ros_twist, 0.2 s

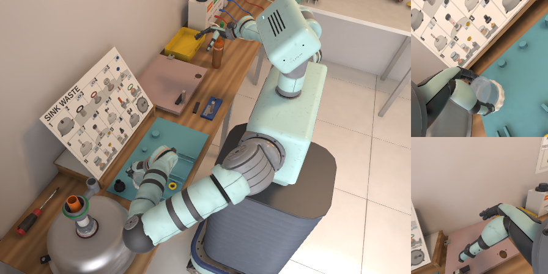R 422 -404 1057, 52 63 -57, 77 -64 0, 81, tips 13 -10 103, 18 89 104, 3 90 105. L 415 170 835, 0 0 -100, -100 -8 0, 54, tips 13 -8 105, 20 -75 105, 5 -75 105. Base. Camera 30 681 1839, 19 -61 -77, -93 -37 6

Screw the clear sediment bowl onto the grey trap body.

right_twist: {linear: {x: 0.062, y: 0.174, z: -0.004}, angular: {x: 0.03, y: -0.03, z: 0.22}}
right_gripper: {position: 0.070}
right_thumb: {thumb_x: 0.000, thumb_y: 0.055, thumb_z: 0.005}
right_index: {index_x: 0.000, index_y: -0.055, index_z: 0.005}
right_middle: {middle_x: 0.000, middle_y: -0.055, middle_z: 0.000}
left_twist: {linear: {x: 0.008, y: 0.032, z: 0.185}, angular: {x: 0.00, y: 0.00, z: 0.13}}
left_gripper: {position: 0.040}
left_thumb: {thumb_x: 0.000, thumb_y: 0.000, thumb_z: 0.000}
left_index: {index_x: 0.000, index_y: 0.000, index_z: 0.000}
left_middle: {middle_x: 0.000, middle_y: 0.000, middle_z: 0.000}
cmd_vel: {linear: {x: 0.000, y: 0.000}, angular: {z: 0.00}}
